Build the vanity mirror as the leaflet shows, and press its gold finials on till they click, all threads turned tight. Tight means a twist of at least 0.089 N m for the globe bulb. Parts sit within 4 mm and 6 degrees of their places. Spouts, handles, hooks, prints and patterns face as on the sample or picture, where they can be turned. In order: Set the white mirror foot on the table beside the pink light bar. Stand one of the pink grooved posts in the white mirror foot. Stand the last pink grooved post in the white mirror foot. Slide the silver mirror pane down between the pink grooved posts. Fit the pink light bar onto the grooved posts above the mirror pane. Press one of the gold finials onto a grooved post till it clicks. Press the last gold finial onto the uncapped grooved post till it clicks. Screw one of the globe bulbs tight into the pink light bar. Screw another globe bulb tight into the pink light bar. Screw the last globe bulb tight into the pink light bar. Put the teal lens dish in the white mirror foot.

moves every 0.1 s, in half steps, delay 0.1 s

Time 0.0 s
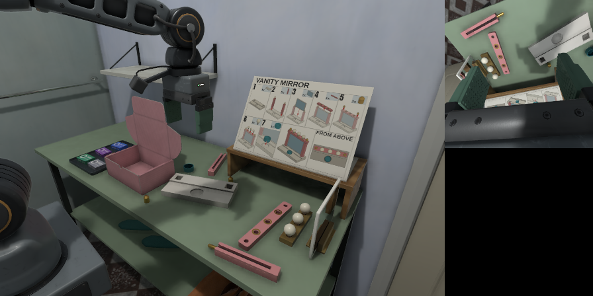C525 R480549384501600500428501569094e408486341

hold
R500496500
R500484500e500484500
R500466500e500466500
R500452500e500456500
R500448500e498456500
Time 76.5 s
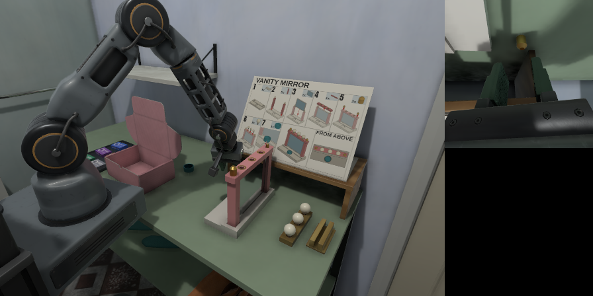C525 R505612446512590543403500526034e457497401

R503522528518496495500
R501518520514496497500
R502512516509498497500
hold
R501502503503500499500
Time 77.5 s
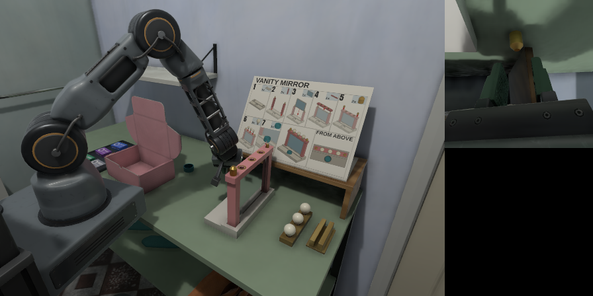C525 R506619452513584553403501524034e462503404

R502532508
R501532506
R501530503
R502524501500498500500
R500520500
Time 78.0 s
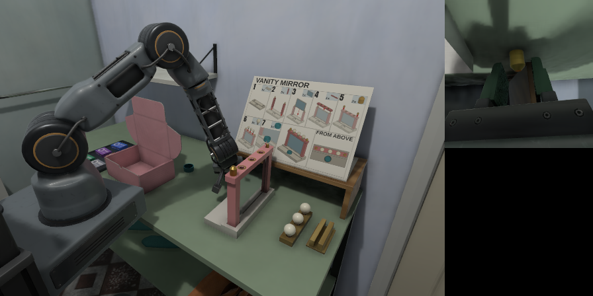C525 R506627453513584553403500523034e465509407

R500510500500500500500
hold
R500500500
hold
R500500500500500500466
hold
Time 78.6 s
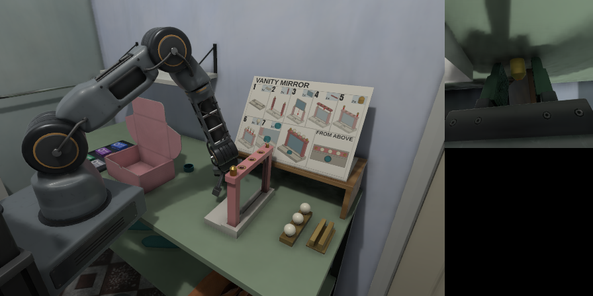C525 R506628453513584553403500523034e466510407

hold
hold
hold
hold
R500498500
R500486500
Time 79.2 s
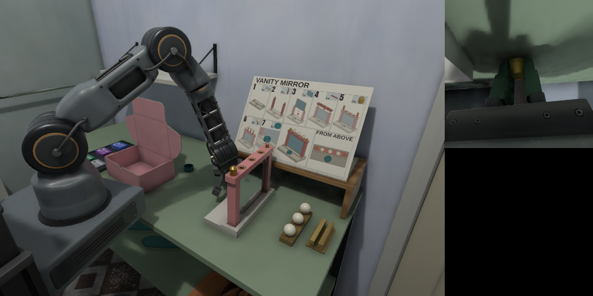C525 R506628453513584553403500523017e466510407

R501470498
R500450493500502500500
R501432481499504502500
R508416467499510502500
R516408455497516501500
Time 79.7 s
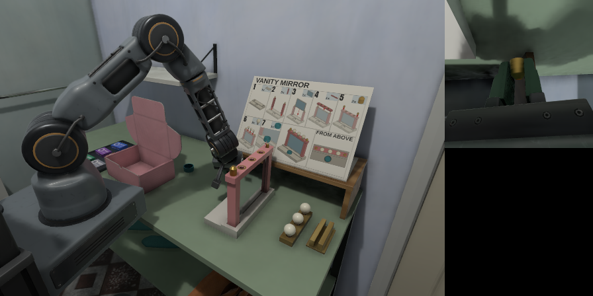C525 R506616450514584552403500525017e459499401

R529400454498518499500
R542392459500520500500
R555394465500520500500
R563396470500520500500
R566402470500520500500
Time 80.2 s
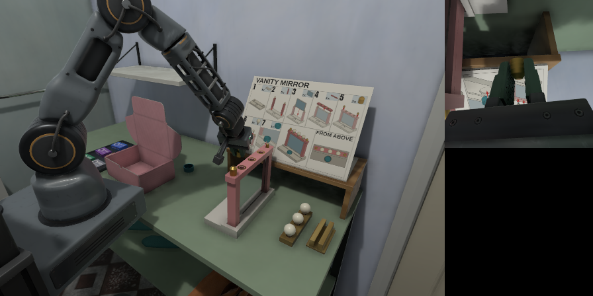C525 R515591440522584549408501540017e449488392

R567412468500520500500
R561436474500516500500
R553458478500514500500
R540488484501510498500
R528508487501508498500
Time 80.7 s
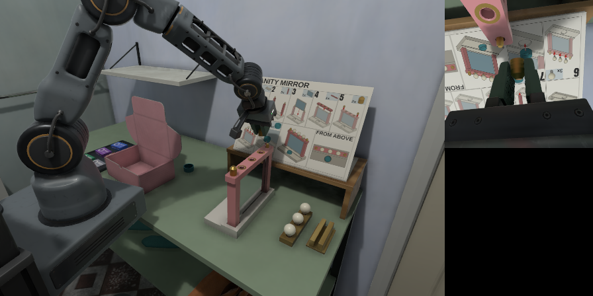C525 R532571432530584545416501555017e448486386

R514524493
R504526498
R500518500
hold
R500500500
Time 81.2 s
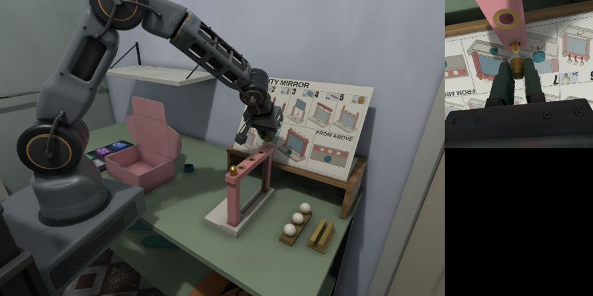C525 R535575431531584544418501557017e451488387

hold
hold
R500504500
R500508500
R500512500
R500512500
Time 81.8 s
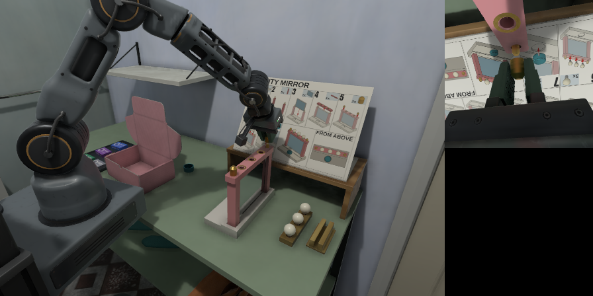C525 R535577431531584544418501557017e451488387

R500512500
R500512500
R500512500
R500512500
R500512500
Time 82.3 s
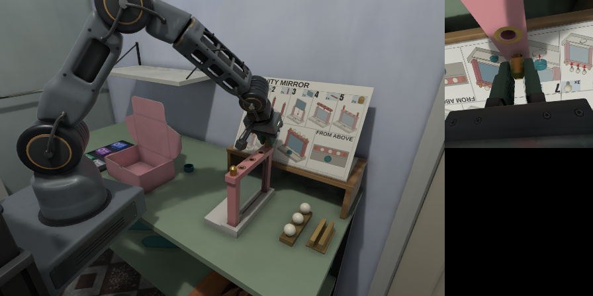C525 R535580431531584544418501557017e453489388

R500512500
R500512500
R500514500
R500518500
hold
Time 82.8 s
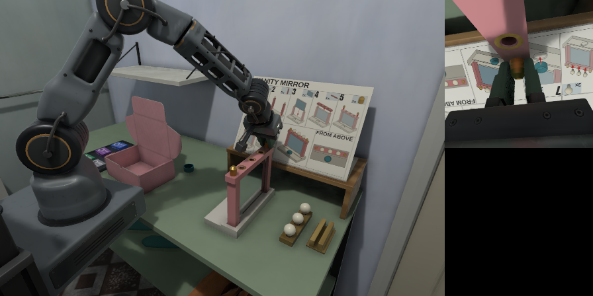C525 R535581431532583545418501557017e453490388

hold
R500510500
R500502500500500500513
R500500500
hold
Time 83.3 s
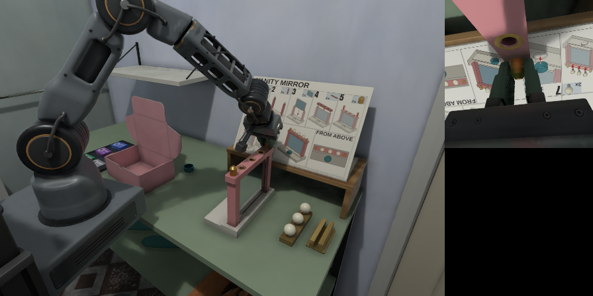C525 R535581431532583545418501557022e453490388

hold
R500498500
R500486500
R500470500
R499458497
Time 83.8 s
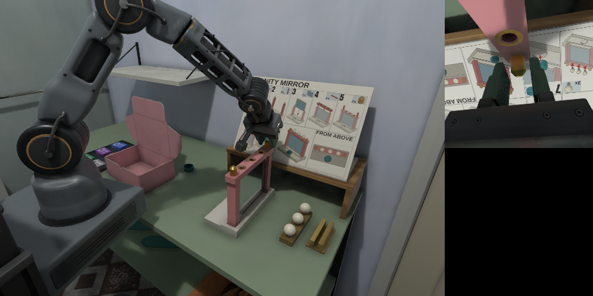C525 R535578431532583545418501557030e452489387

R501456491499498502515
R506472477495494504500
R511492462490492508500
R515520442484490509500
R516538426481486511500
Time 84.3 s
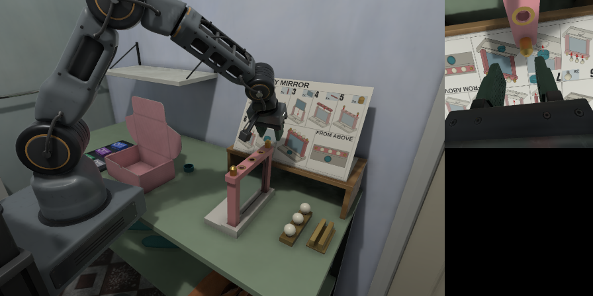C525 R537572425527587542415501553045e451487385

R516558412477482513500
R517574403474482514500
R516584402472482513500
R512588404472480513500
R511590406471480511500
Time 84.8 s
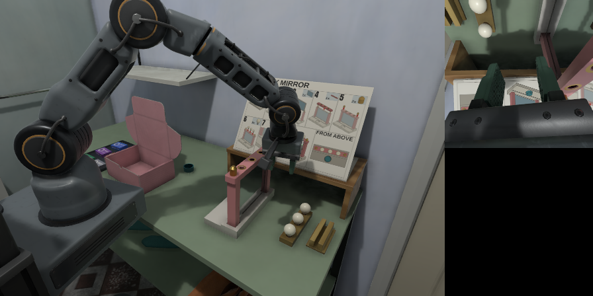C525 R541590401511596524408501539045e462496381

R510586410470482509500
R508576421473484508500
R506562434478488507500
R505546453483492503500
R502528472490494500500
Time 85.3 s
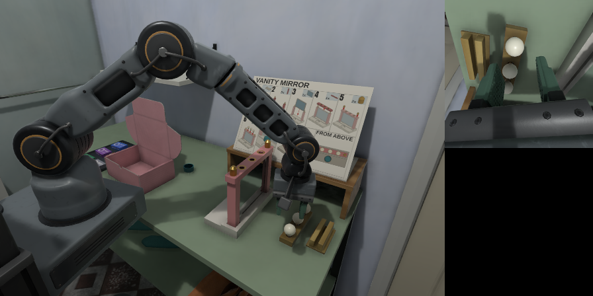C525 R543611379501600502403500525045e475510376

R501512488
hold
hold
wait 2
R502514504
R503528509
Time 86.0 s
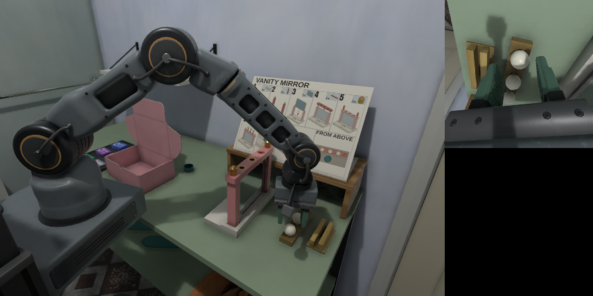C525 R543613377501600500403501523045e476511376

R502536511
R500536507
R499532504
R501528503
R502516501
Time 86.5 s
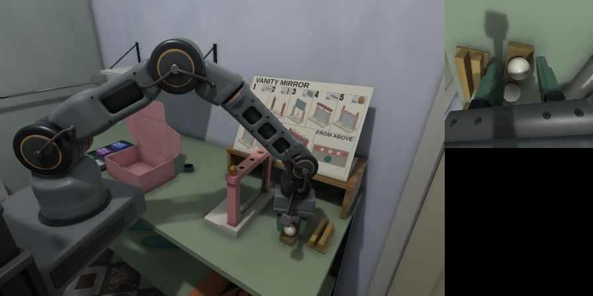C525 R543621379501600500403501523045e478516377

R500506500
hold
hold
R500500500500500500497
hold
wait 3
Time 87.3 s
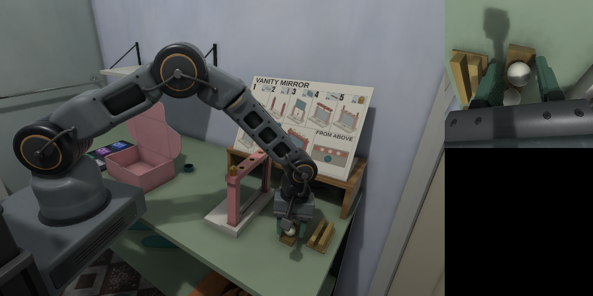C525 R544623379501600500403501523043e479517377

R500500500500500500497
hold
R500500500500500500497
hold
R500500500500500500497
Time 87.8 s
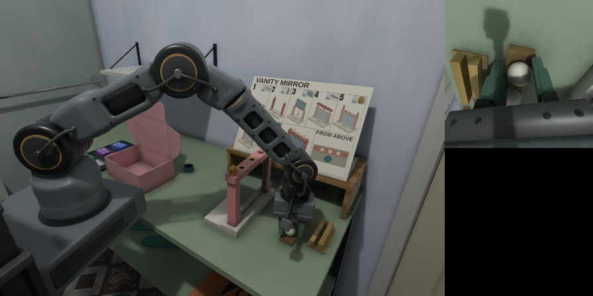C525 R544623379501600500403501523036e479517377

hold
R500500500500500500497
hold
R500498500500500500497
hold
